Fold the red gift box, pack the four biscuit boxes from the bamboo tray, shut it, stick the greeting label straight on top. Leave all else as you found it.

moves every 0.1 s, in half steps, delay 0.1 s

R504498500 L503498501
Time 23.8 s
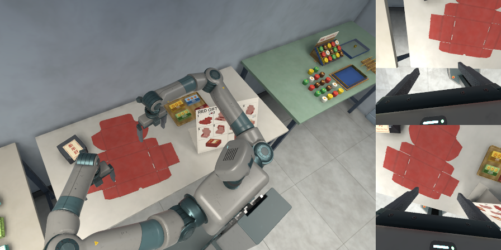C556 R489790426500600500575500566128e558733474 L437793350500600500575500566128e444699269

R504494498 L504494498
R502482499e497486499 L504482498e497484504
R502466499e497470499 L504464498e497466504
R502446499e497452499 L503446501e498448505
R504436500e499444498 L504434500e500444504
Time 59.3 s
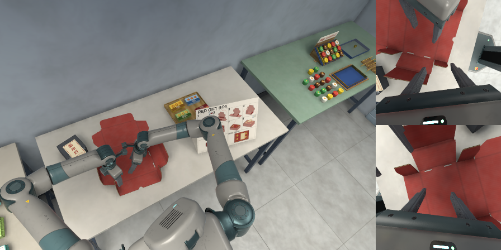C556 R460847404471595490492508599080e558749412 L446830376504600499571497430080e380744322

R467536477509454509500 L506538474500548504500
R470534478509456509500 L507554476500544504500
R478524485507468508500 L505582484500532504500
L502602492501518502500e515556503
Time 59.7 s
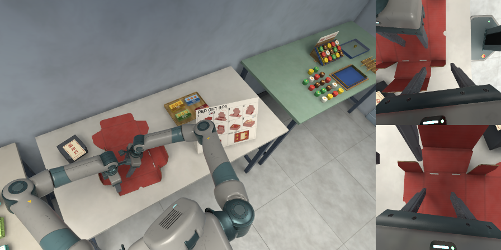C556 R454854401469594486465502594080e553755410 L447836372501600499548499413080e381747322

L501582497
hold
L502510499
hold
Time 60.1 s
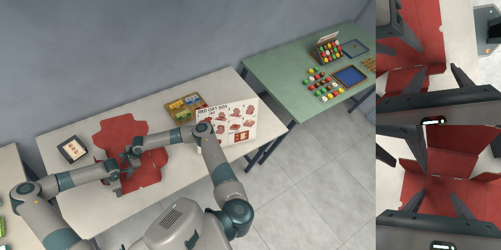C556 R453856400469594485458500591080e552757409 L447850371500600499541499409080e383754323

hold
R504518498500500500466e491508496 L500500504
R504534500 L499500510501500502500
R504534498 L497500515
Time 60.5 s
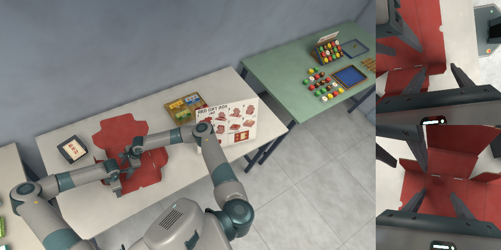C556 R453856400468594485459500591075e552757409 L447850371500600500541500409080e383755323

L493496517
L493490520
L491482521
L491474525
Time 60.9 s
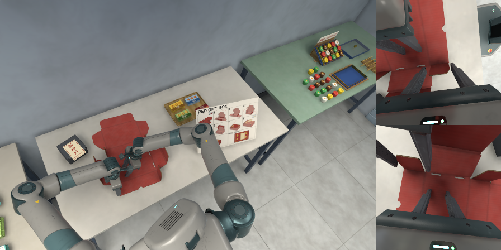C556 R453859400468594485458500591046e551759408 L446850374499600500541500409080e384754324

L488470532
L482468542
L478470548
L475472554
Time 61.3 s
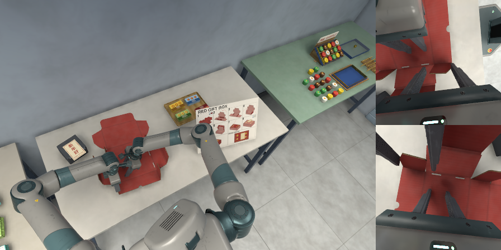C556 R453859400468594486459500591046e551759408 L444846378500600499541499409081e384752325

L476478556
L476486556
L476494556
L476502556e517496518
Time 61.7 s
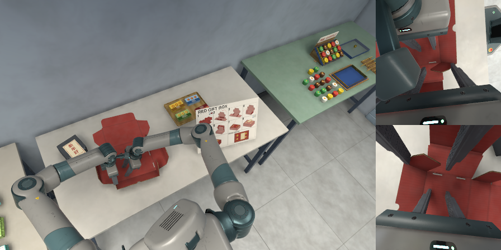C556 R453859400468594486459500591046e551759408 L441841386500600498541498409081e386749327

L477510554
L480516547
L484520538
L490520524
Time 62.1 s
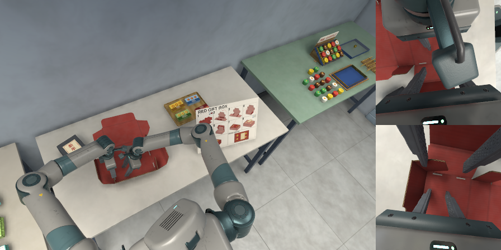C556 R453859400468594486459500591046e551759408 L436841396500600498541498409080e390748331

R504514495 L497520511
L502518504
R504510495 L506516499
R504490495
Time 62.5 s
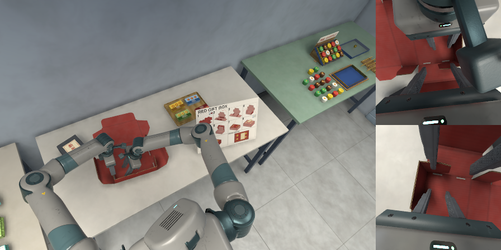C556 R453859400468594486459500591046e551758408 L435842399500600499541499409080e390749332

R504468495
R504444495
R502428499502500499500
R504424498
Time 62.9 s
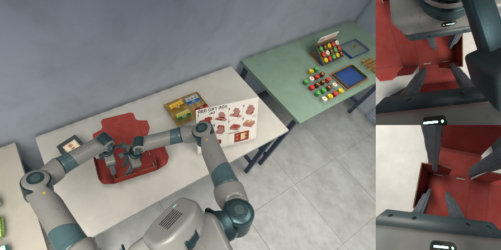C556 R453855400469594485459500591046e552756409 L436842400500600499541499409079e391749333

R507428496e508452511
R508428498
R511430494
R522438474
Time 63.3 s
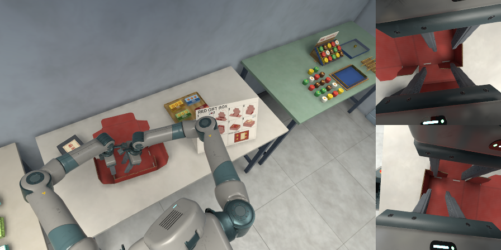C556 R454843400469594487459499591046e554748411 L436842399500600499541499409079e391749332

R535452451
R544482438
R541512441e524504503
R528542460e508524498
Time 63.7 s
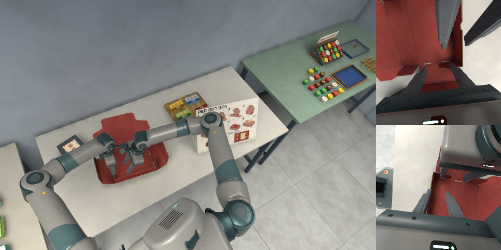C556 R459834394469594487459499591046e559742413 L436842399500600499541499409079e391749332

R514560479e497536495
R503568494e493546492
R500566500e491544491
R502546499
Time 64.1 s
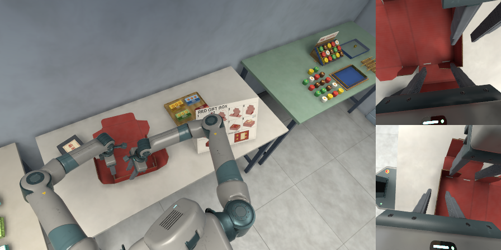C556 R462842389469594486459500591046e560746413 L436842399500600499541499409080e391749332

R501522497
hold
R500500500
hold
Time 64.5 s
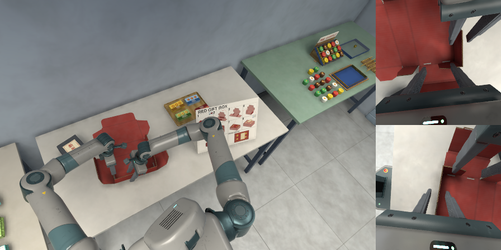C556 R462849389469594486459500591046e560750412 L436842399500600499541499409079e391749332

R500498500500500500460
R498498501500502500460
R496498502500504500469
R494498506
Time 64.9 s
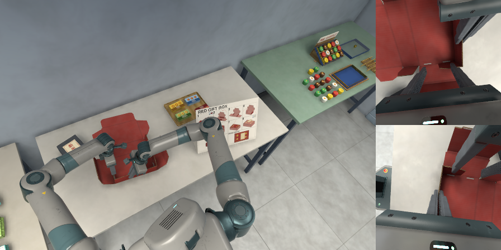C556 R462849389469594486459500591003e559750412 L436843399500600499541499409080e391749332

R493500504500504500500 L501506497
R493504504 L490482510502502499500
R493510504 L476458527502506499500
L467454548
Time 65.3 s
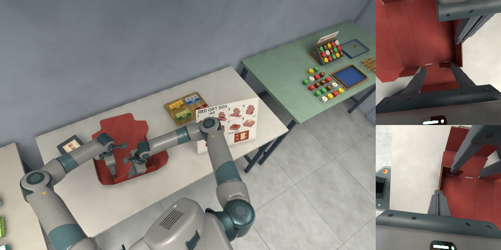C556 R461849390469594487460500592003e559751412 L434841401500600499540499408080e390748332

R502510499500502500500 L468466558
L474486562
L475494563e540500535
L473498564e543500538
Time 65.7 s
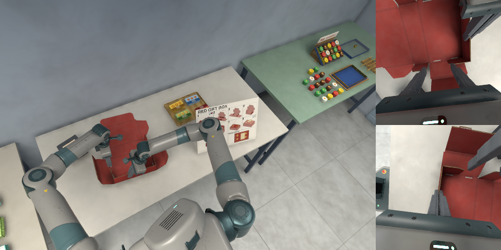C556 R461849390469594487460500592002e559751412 L429836411500600499539499408080e394747336

L473500564
L473502564
L474506562
L480514552
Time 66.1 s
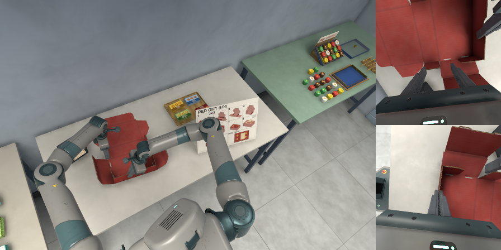C556 R461849390469594487461500592002e559751412 L424837422500600499539499408080e402748343

L484522538
L491520521
hold
hold
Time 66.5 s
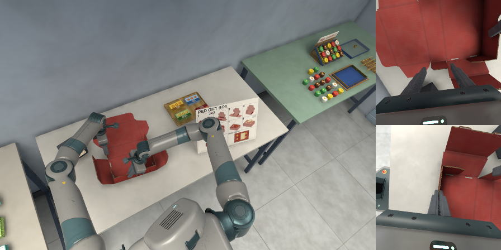C556 R461849390469594487461500592002e559751412 L422840427500600499539499408080e408750346

hold
L495520496
L493542495
L494560489500498500500
